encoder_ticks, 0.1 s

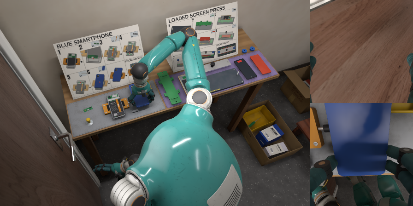R joints 125 77 -73 137 -73 88 28, 365 -154 849, 0 1 -100, -51 -86 0, 63, tips 0 -41 145, 12 40 147, -12 39 147. L joints 7 2 -35 132 -59 -96 35, 314 204 594, 47 52 -71, -80 -8 -59, 126, tips 0 75 145, 12 -74 147, -12 -74 147. Torso joints 304. Base. Camera -115 340 1903, 34 -42 -84, -77 -63 1
3470,2924,1221,3602,1219,3044,2372,63,0,-41,145,12,40,147,-12,39,147,2130,2067,1645,3546,1378,960,2446,126,0,75,145,12,-74,147,-12,-74,147,304,0,0,2048

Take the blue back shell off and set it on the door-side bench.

3450,3010,1239,3650,1237,3046,2332,49,0,-8,135,12,10,140,-12,10,140,2130,2067,1646,3546,1379,960,2446,126,0,75,145,12,-74,147,-12,-74,147,304,0,0,2048
